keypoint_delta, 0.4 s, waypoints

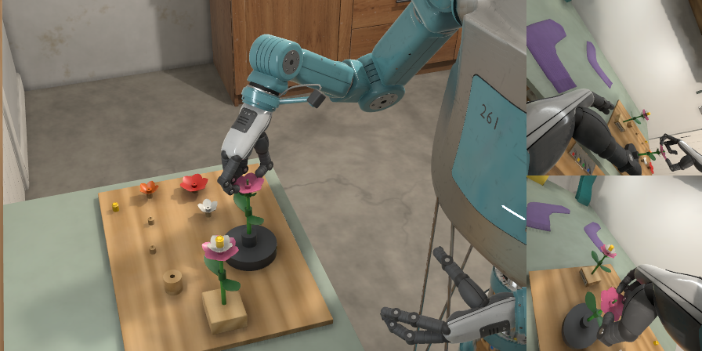R -36 760 943, 5 100 -8, -67 -2 -74, 26, tips 17 19 106, 16 76 108, 6 43 69. L 205 745 699, -68 -2 73, 68 -40 62, 96, tips 15 12 123, 21 -106 124, 4 -106 125. Camera 924, -1 62 79, 100 1 0

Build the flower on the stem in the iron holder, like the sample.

R499505500497499496503499503t500502500i500498499m500500500
